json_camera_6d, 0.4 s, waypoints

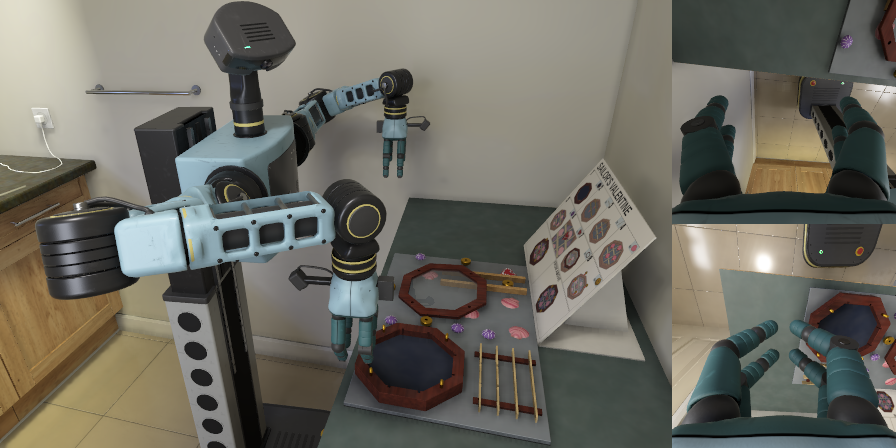R 30 181 694, 4 90 44, 18 -44 88, 11, tips 19 -14 131, 19 14 131, -19 13 131, -19 -13 131. L 162 -164 1311, 4 89 44, -18 44 -88, 112, tips 19 66 131, 19 -66 131, -19 -66 131, -19 66 131. Base. Camera 662, -4 -90 -44
{"right": {"position": [0.030, 0.181, 0.694], "rotation": [-0.983, -0.043, 0.178, 0.178, -0.443, 0.878], "gripper": 0.011, "thumb": [0.019, -0.014, 0.131], "index": [0.019, 0.014, 0.131], "middle": [-0.019, 0.013, 0.131], "ring": [-0.019, -0.013, 0.131]}, "left": {"position": [0.162, -0.164, 1.311], "rotation": [0.983, 0.044, -0.178, -0.179, 0.444, -0.878], "gripper": 0.112, "thumb": [0.019, 0.066, 0.131], "index": [0.019, -0.066, 0.131], "middle": [-0.019, -0.066, 0.131], "ring": [-0.019, 0.066, 0.131]}, "base": [0.000, 0.000, 0.000]}

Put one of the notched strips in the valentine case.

{"right": {"position": [0.100, 0.196, 0.732], "rotation": [-0.972, 0.219, -0.082, -0.207, -0.645, 0.735], "gripper": 0.012, "thumb": [0.019, -0.014, 0.131], "index": [0.019, 0.014, 0.131], "middle": [-0.019, 0.014, 0.131], "ring": [-0.019, -0.014, 0.131]}, "left": {"position": [0.162, -0.164, 1.311], "rotation": [0.983, 0.042, -0.179, -0.179, 0.444, -0.878], "gripper": 0.112, "thumb": [0.019, 0.066, 0.131], "index": [0.019, -0.066, 0.131], "middle": [-0.019, -0.066, 0.131], "ring": [-0.019, 0.066, 0.131]}, "base": [0.000, 0.000, 0.000]}
